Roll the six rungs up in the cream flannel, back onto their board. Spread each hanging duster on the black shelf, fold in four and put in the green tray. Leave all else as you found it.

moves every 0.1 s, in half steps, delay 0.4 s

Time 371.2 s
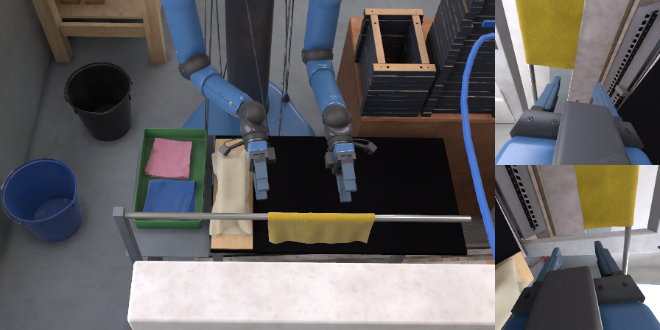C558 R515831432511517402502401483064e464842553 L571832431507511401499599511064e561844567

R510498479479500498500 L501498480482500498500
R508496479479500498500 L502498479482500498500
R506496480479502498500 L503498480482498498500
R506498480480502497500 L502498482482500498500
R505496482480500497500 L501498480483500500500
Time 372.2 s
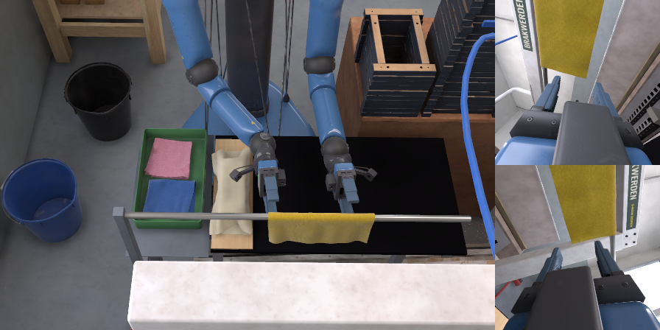C558 R521830420509479403498402521064e471839544 L572831419507475404502597475064e562843557

R498494483480500499500 L502500476482500498500
R499494484482500498500 L502500476483500500500
R499494487484500498500 L502498479486500500500
R497494489487500498500 L500498483487500498500
R497496491490500498500 L500500489490500498500
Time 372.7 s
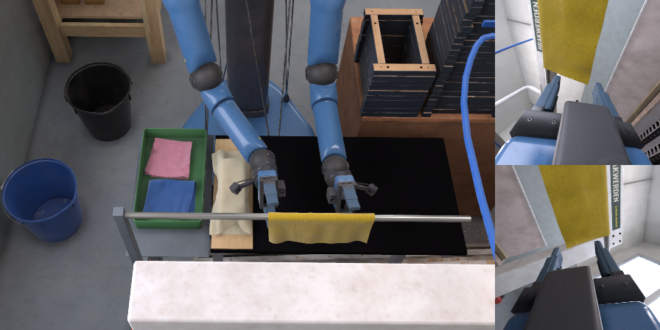C558 R521828415508460409497408539064e474835536 L572830413506458410503591458064e563841546

R499496496493500498500 L502500493494500500500
L500498497
R500500500
hold
hold
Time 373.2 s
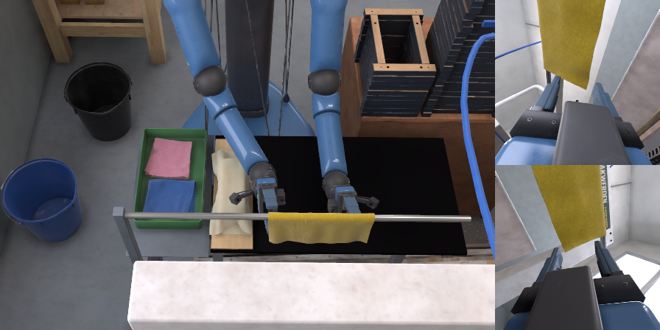C558 R520827412508449414496414551064e478830528 L573830408506447415504585447064e564837534

R502496496 L502496496
R500494489 L502492493
R502492482 L502488487
R502490476 L502484484
R502488476 L502482482
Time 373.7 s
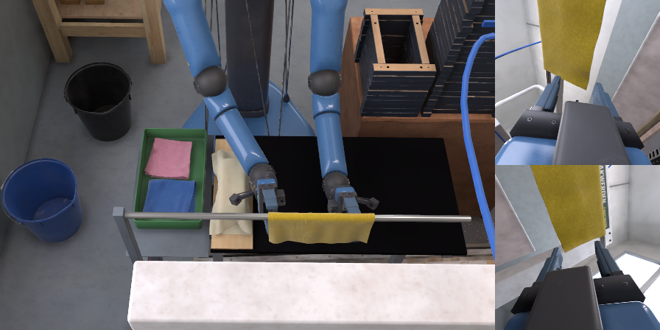C558 R520827412508448415495414551064e478829527 L573830408506447416504585447064e564837533

R502488476 L500484483
R501492480 L502486487
R500492486 L500490492
L502496496
hold
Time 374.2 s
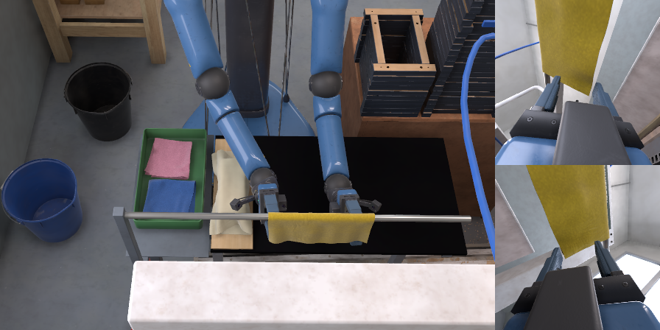C558 R521825406508448415495414551064e480826522 L573826404506447416504585447064e564836530

hold
R500500500500500500490 L499498501500500500490
hold
hold
L500500500
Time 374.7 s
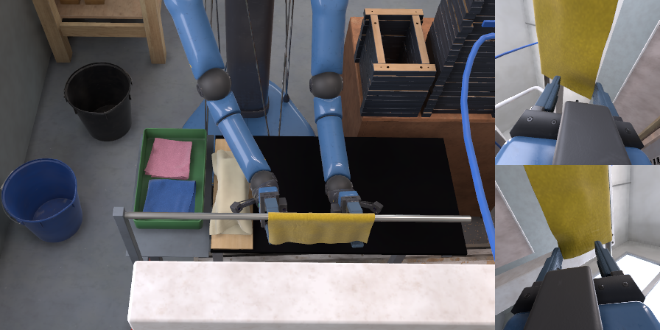C558 R521823404508448415496414551064e481823519 L573825402506447416504585447064e564835529

hold
hold
hold
hold
R500498500500500500490 L500498500500500500490
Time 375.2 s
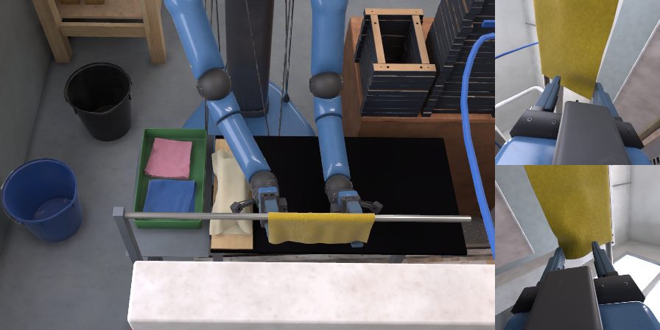C558 R521823404508448415496414551054e481823519 L573825402506447415504585447064e564835529

hold
hold
R500500500500500500490 L500500500500500500490
hold
R500498500
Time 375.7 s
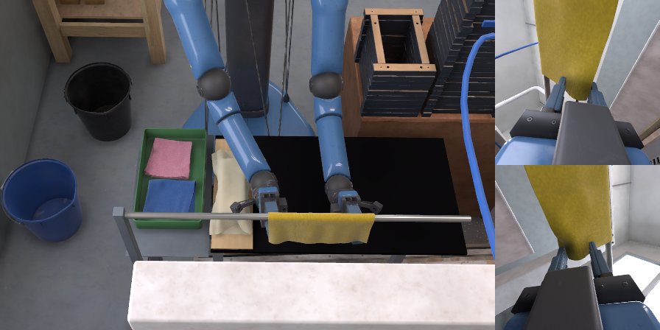C558 R521823404508448415496414551044e481823519 L573825402506447415504585447044e564835529

L500498500
R500500500500500500490 L500498500500500500490
R500502497 L500500497
R502502496500500500490 L500504494500500500490
R500506494500500500490 L500506494500500500490
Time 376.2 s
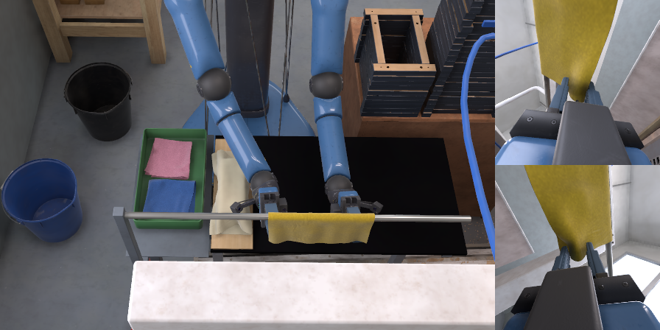C558 R521823403508448415496414551034e481823518 L573825402506447415504585447034e564835529

R499506493500500500493 L502506493499500499493
R499504493500500500493 L502506493500500500493
R502506496500500500493 L500504494500500500493
hold
R501500499500500500495
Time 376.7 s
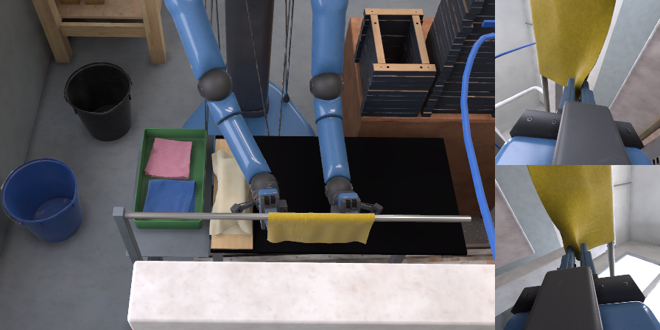C558 R521824402508448415496414551014e482821517 L573826401506447416504585447014e564834527

R500500500500500500495
R500498500500500500495 L500500500500500500495
hold
hold
hold
